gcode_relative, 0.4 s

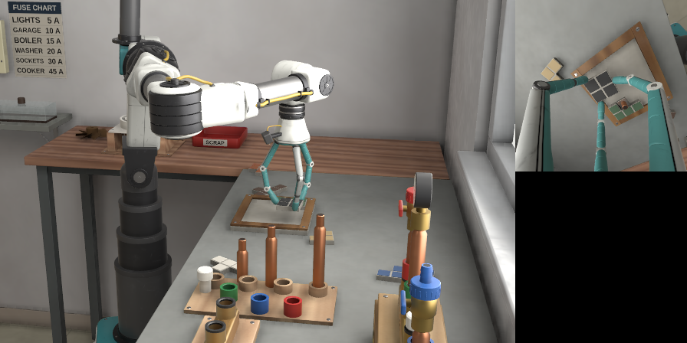R 346 -367 62, 0 0 -100, -9 100 0, 58, tips 0 -36 200, 28 16 200, -33 19 200. Base. Camera -21 -1926 645, 17 94 -30, 98 -18 0

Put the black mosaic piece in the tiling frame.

G91 G1 X1.5 Y2.7 Z-11.8 A0.4 B-0.1 C2.0 S42.9
